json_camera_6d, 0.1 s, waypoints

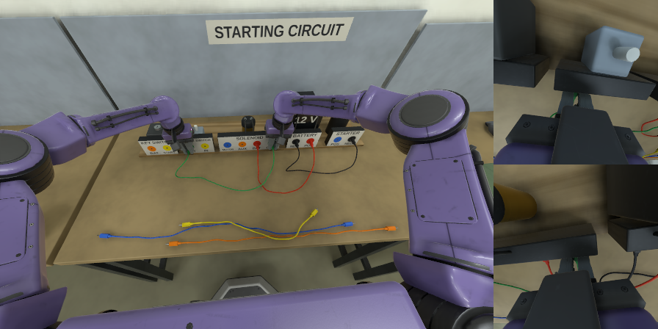R 106 -77 744, -11 53 84, 99 0 12, 13. L -233 -59 730, 9 52 85, 99 -11 -4, 13. Base. Head -5 53. Camera 1486, 0 -61 -79
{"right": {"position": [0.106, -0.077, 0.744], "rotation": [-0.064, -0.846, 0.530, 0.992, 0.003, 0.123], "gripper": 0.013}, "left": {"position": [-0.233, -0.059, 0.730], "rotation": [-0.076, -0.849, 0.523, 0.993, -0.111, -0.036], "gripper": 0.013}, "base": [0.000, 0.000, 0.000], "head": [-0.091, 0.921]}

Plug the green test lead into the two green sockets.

{"right": {"position": [0.106, -0.082, 0.747], "rotation": [-0.058, -0.856, 0.514, 0.993, 0.005, 0.122], "gripper": 0.000}, "left": {"position": [-0.233, -0.063, 0.734], "rotation": [-0.079, -0.858, 0.507, 0.993, -0.112, -0.036], "gripper": 0.000}, "base": [0.001, 0.000, 0.001], "head": [-0.093, 0.908]}
